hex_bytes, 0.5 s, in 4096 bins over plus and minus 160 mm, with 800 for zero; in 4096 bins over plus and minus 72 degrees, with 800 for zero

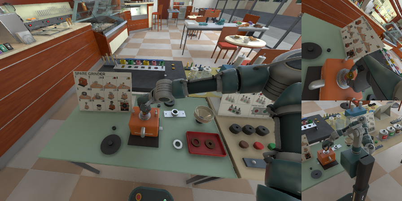R -35 450 352, 0 100 -1, -75 1 66, 8, tips 15 31 123, 17 64 125, 6 45 63, -10 43 56, -22 42 51. Base. Head 6 46. Camera 635, 0 72 69, 100 0 0

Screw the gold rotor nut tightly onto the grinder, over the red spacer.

7F27FF8027FB7FAACAFFF800800800800800800800800800800800800800800800800800800800800
